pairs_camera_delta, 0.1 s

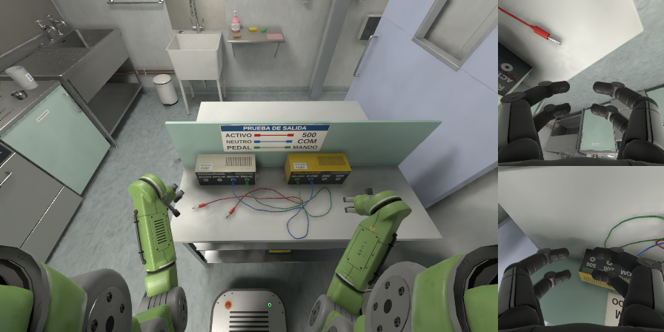R 425 139 710, 31 13 94, -95 13 30, 30, tips 18 -23 130, 18 23 130, -18 23 131, -18 -23 131. L -325 146 762, -17 31 94, -67 66 -34, 30, tips 19 23 131, 18 -23 131, -18 -23 131, -18 23 131. Base. Head 0 52. Camera 807, 0 -61 -79

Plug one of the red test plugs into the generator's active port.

R: position x=+1 y=+0 z=+1 rotation rx=+0.3 ry=+0.2 rz=-0.5 grip=-1 index index_x=+0 index_y=+0 index_z=+0 middle middle_x=+0 middle_y=+0 middle_z=+0 ring ring_x=+0 ring_y=+0 ring_z=+0 | L: position x=+19 y=+1 z=+10 rotation rx=-0.8 ry=-1.6 rz=-8.9 grip=-1 thumb thumb_x=+0 thumb_y=+0 thumb_z=+0 index index_x=+0 index_y=+0 index_z=+0 middle middle_x=+0 middle_y=+0 middle_z=-1 ring ring_x=+0 ring_y=+0 ring_z=-1 | base forward=+0 left=+0 turn_left=+0.0
